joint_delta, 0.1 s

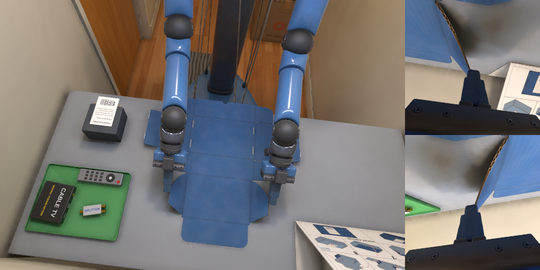R joints -6 23 66 -7 -39 9, 742 -168 69, 77 -1 -64, 0 100 -1, 0. L joints -6 23 66 -8 -40 10, 741 169 68, 77 1 -64, -1 100 1, 0. Torso joints 756. Base. Camera 923 -73 896, -41 0 -91, -11 99 5

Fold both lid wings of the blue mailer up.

R464507512470475545500 L463509508469475546501 B500500500
